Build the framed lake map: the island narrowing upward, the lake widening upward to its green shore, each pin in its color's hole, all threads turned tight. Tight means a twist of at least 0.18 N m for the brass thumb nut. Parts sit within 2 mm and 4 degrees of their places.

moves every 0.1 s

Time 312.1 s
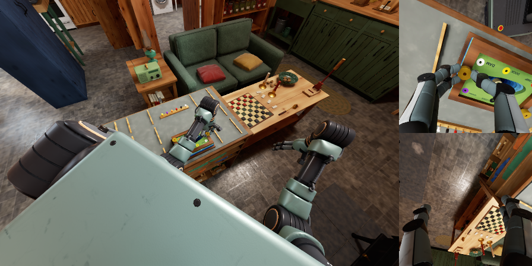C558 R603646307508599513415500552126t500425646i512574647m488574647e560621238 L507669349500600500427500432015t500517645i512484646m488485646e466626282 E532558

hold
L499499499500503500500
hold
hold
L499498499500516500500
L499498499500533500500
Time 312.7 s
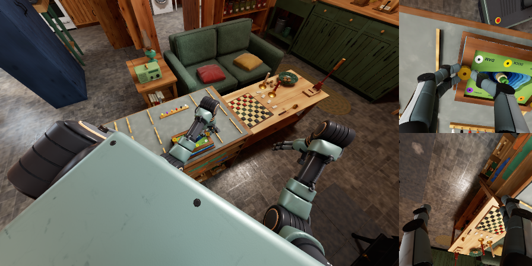C558 R603646307508599513415500552126t500425646i512574647m488574647e560621238 L507669349500600500415500448015t500517645i512484646m488485646e466626282 E532558

L499499500500542500500
L500499500500541500500
L500498500500541500500
L500498500500539500500
L499498500500526500500
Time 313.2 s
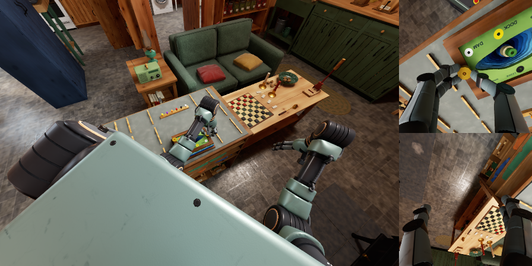C558 R603646307508599513415500552126t500425646i512574647m488574647e560621238 L508669349501600500401501514015t500517645i512482647m488487646e466626283 E532558

L499499499500512500500
Li500522490m500514494
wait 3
Lt500483493i500518494m500510496
Lt500494498i500506498m500503499
Lt500501500i500499500m500499500
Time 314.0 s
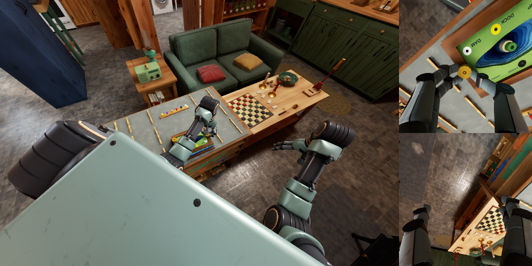C558 R603646307508599513415500552126t500425646i512574647m488574647e560621238 L507669349500600500402500518017t500517645i512481647m488487646e466626283 E532558

Lt500502500i500498500m500498500
Lt500503500i500497500m500497500
Lt500504500i500496500m500496500
Lt500507500i500494500m500490500
Lt500505500i500497499
hold
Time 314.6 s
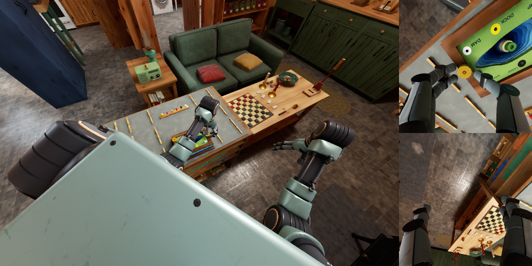C558 R603646307508599513415500552126t500425646i512574647m488574647e560621238 L507669349500600500402500518032t500525645i512475647m488477646e466626283 E532558

Lt500501500
L500499499500497500500
L500499499500483500500
L500498499500471500500
L500498499500476500500
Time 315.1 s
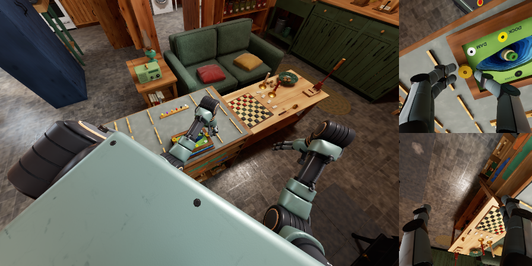C558 R603646307508599513415500552126t500425646i512574647m488574647e560621238 L507669349500600500400500492033t500525645i512475646m488475646e466626283 E532558

hold
hold
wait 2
L499499498
L499499497t500496500i500503500m500503500
Li500504500m500504500
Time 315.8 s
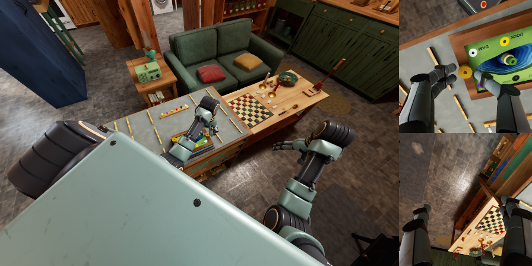C558 R603646307508599513415500552126t500425646i512574647m488574647e560621238 L507668349500600500401500489032t500525645i512476646m488476646e466626283 E532558

Lt500496500
Lt500496500i500504500m500504500
Lt500496500i500504500m500504500
Lt500496500m500504500
Lt500501500i500504500m500504500
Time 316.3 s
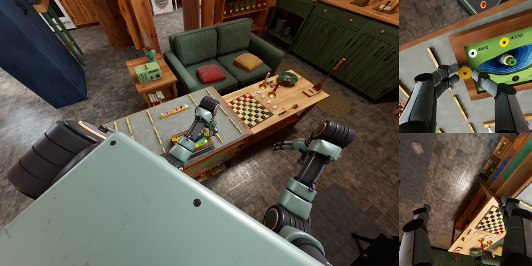C558 R603646307508599513415500552126t500425646i512574647m488574647e560621238 L507668349500600500401500489021t500519645i512481646m488482646e466626283 E532558

Lm500504500
Li500499500m500504500
Lm500504500
Li500499500m500499500
Lt500491497i500507498m500505498
Lt500486495i500511497m500509496
Lt500489496i500509497m500508497
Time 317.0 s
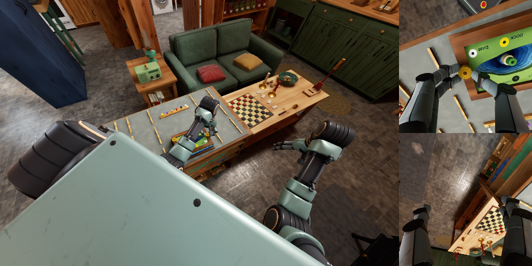C558 R603646307508599513415500552126t500425646i512574647m488574647e560621238 L507668349500600500401500489017t500518645i512483646m488485646e466626282 E532558

L500499499501502500500t500489496i500509497m500509497
L500499499501512500500t500487495i500511496m500510496
L500499499500522500500t500485494i500512496m500511496
L500499499500519500500t500484494i500513496m500511496
Lt500482492i500515495m500513495
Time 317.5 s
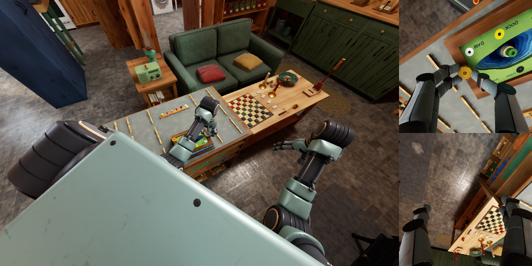C558 R603646307508599513415500552126t500425646i512574647m488574647e560621238 L507669349500600500401500510016t500518645i512483646m488487645e466626282 E532558

Lt500480491i500518493m500514494
Lt500479490i500519492m500514494
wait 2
Lt500489496i500510497m500506498
Lt500501500i500500501m500500501
Lt500502500i500499500m500498500
Lt500502500i500497500m500498500
Lt500503499i500496499m500497499
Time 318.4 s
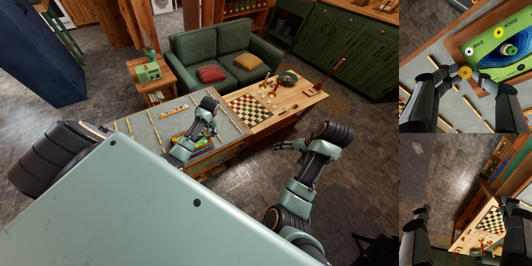C558 R603646307508599513415500552126t500425646i512574647m488574647e560621238 L507668349500600500401500512020t500520645i512481647m488486646e466626282 E532558

Lt500505500i500494500m500491500
Lt500506500i500496500m500489500
Lt500503501
Lm500495501
Li500499500
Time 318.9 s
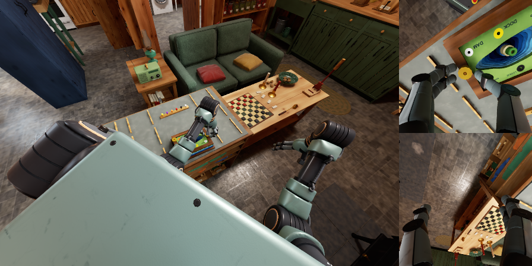C558 R603646307508599513415500552126t500425646i512574647m488574647e560621238 L507669349500600500401500511033t500525645i512476646m488475646e466626282 E532558

L499499500500493500500
L499499500500481500500m500501500
L499499499500478500500
L500499499500486500500
hold
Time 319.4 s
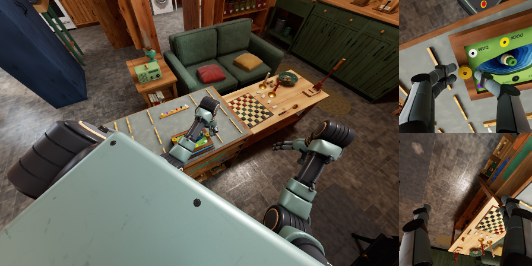C558 R603646307508599513415500552126t500425646i512574647m488574647e560621238 L507669349500600500401500488033t500525645i512476646m488475647e466626282 E532558

hold
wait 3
L500499498t500496500i500504500m500504500
Lt500495500i500505500m500505500
Lt500495500m500505500
Lt500495500i500505500m500505500
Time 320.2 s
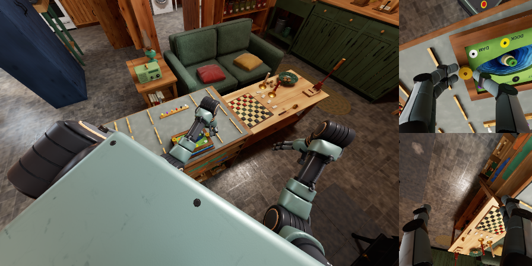C558 R603646307508599513415500552126t500425646i512574647m488574647e560621238 L508669349500600500401500488025t500521645i512479646m488479647e466626282 E532558

Lt500495500i500505500m500505500
Lt500501500m500505500
Lt500501500i500505500m500505500
Li500499500m500505500
Lt500493498i500503499m500503499
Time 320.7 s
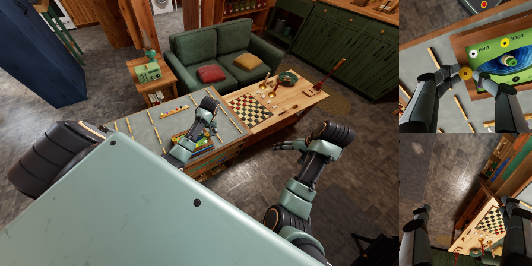C558 R603646307508599513415500552126t500425646i512574647m488574647e560621238 L508669349500600500401500488020t500521646i512484647m488485647e466626282 E532558

Lt500483494i500509496m500509496
Lt500477490i500516494m500514494
Lt500482493i500512496m500511495
L500499499500502500500i500513495m500512495
L500499499500512500500
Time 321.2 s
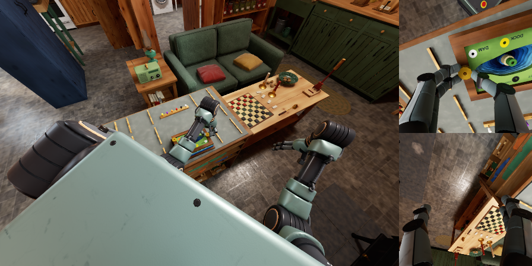C558 R603646307508599513415500552126t500425646i512574647m488574647e560621238 L507669349500600500401500489016t500518645i512484646m488486646e466626282 E532558

L500499499500522500500t500483493
L500499499500518500500t500482492i500514495m500513495
L500499500500509500500t500479491i500516494m500514494
Lt500477489i500519492m500515493
Lm500515493
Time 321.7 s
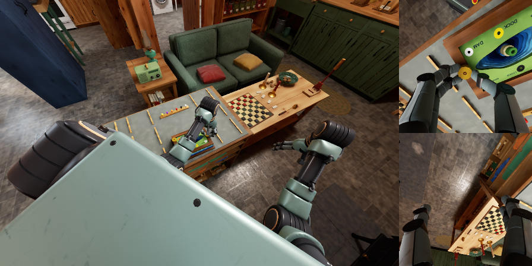C558 R603646307508599513415500552126t500425646i512574647m488574647e560621238 L507669349500600500401500511015t500518645i512483646m488487646e466626282 E532558

Lt500477489i500520492
Lm500514494
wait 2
L500498498500504500500
L500498498500508500500
L500499498500507500500
hold
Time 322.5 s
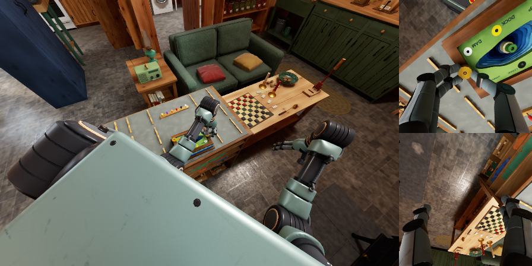C559 R603646307508599513415500552126t500425646i512574647m488574647e560621237 L507669349500600500402500518015t500517645i512483646m488488645e466626282 E532558

hold
hold
hold
L500499499
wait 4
Li500521491m500512495
hold
hold
Lt500483493i500515494m500508497
Lt500495498i500505498m500502499
Lt500501500i500499500m500499500
Lt500502500i500498500m500498500
Lt500503500i500497500m500497500
Lt500504500i500496500m500495500
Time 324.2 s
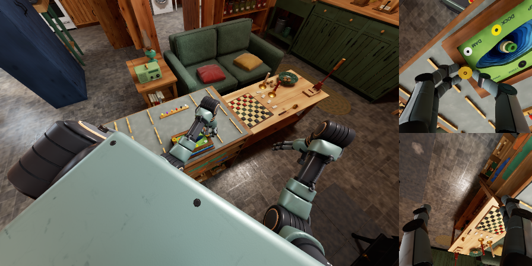C558 R603646307508599513415500552126t500425646i512574647m488574647e560621238 L508669349500600499402500518021t500521645i512480647m488485646e466626283 E532558

Lt500507500i500495500m500489500
Lt500505500
Lt500502500m500493501
hold
L499499499500496500500
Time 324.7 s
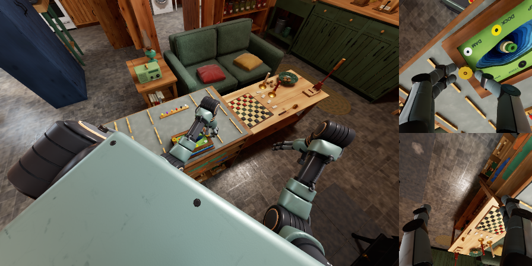C558 R603646307508599513415500552126t500425646i512574647m488574647e560621238 L508669349500600499402500518033t500526645i512476647m488475647e466626283 E532558

L499499499500482500500
L499498498501471500500
L499498498501478500500
L500499498500491500500
hold
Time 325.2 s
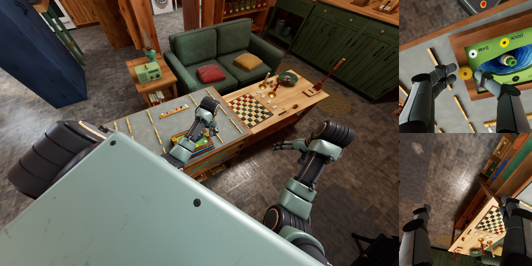C558 R603646307508599513415500552126t500425646i512574647m488574647e560621238 L508669349500600500401500489033t500526645i512476647m488475647e466626282 E532558

hold
L499499500
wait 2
Li500501500m500501500
Lt500495500i500505500m500505500
hold
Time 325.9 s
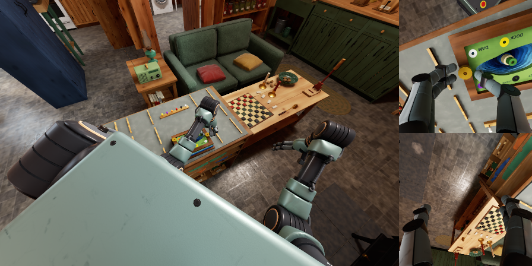C558 R603646307508599513415500552126t500425646i512574647m488574647e560621238 L507669349500600500401500489031t500525645i512477647m488476647e466626282 E532558

Li500505500m500505500
Lt500495500i500505500m500505500
Lt500496500i500505500m500505500
Lt500498500i500505500m500505500
Lt500501500i500501500m500506500
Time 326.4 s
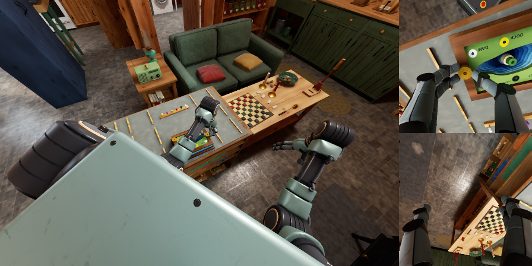C558 R603646307508599513415500552126t500425646i512574647m488574647e560621238 L507669349500600500401500489020t500519646i512482647m488483647e466626282 E532558

Lm500506500
Lt500494498i500506498m500504498
Lt500484495i500512496m500508496
Lt500480492i500515494m500511494
Lt500482493
L500499499500508499500m500512496
L500499499500520499500m500511496
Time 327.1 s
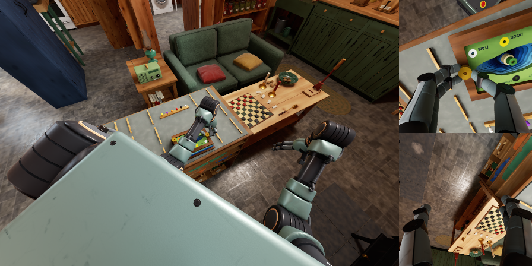C558 R603646307508599513415500552126t500425646i512574647m488574647e560621238 L507669349500600500400500493016t500518645i512484647m488487646e466626282 E532558

L500499499500521500500
Lt500481492i500517494m500513495
L500499498500503500500t500479490i500520492m500514494
Lt500476488i500521491m500515493
Lm500514494
Lt500477489
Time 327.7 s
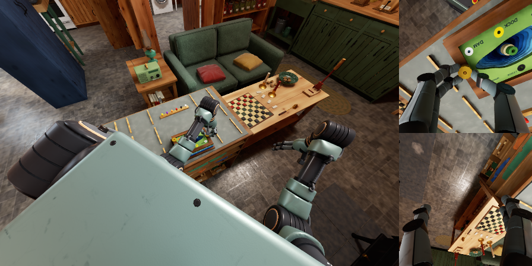C559 R603646307508599513415500552126t500425646i512574647m488574647e560621237 L507669349501600500401501511015t500517645i512483647m488488646e466626282 E532558

Li500522491
hold
L500499499
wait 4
L500499499
hold
hold
hold
Lt500485494i500515495m500508497
Lt500496499i500504499m500502499
Lt500501500i500499500m500499500
Lt500502500i500498500m500498500
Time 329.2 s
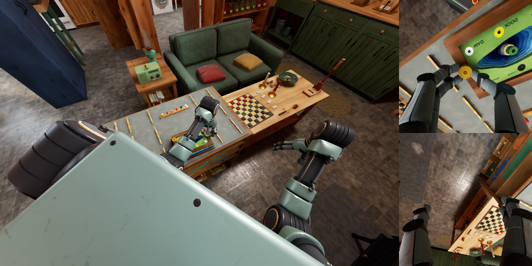C558 R603646307508599513415500552126t500425646i512574647m488574647e560621238 L508669349501600499401501511018t500519646i512482647m488487646e466626283 E532558

Lt500503500i500497500m500497500
Lt500505500i500495500m500493500
Lt500507500i500493500m500488500
Lt500504500i500493500m500491501
Li500497500
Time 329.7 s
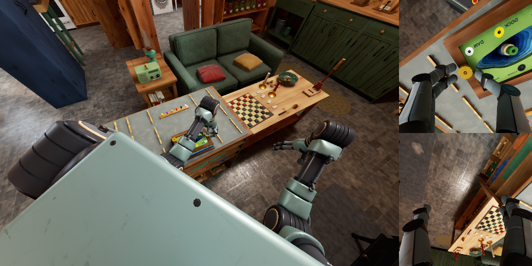C558 R603646307508599513415500552126t500425646i512574647m488574647e560621238 L508669349501600500401501511033t500526646i512475647m488477646e466626283 E532558

hold
L499499499500496500500i500501500
L499498498500485500500
L499498497500478500500
L500499498501484500500
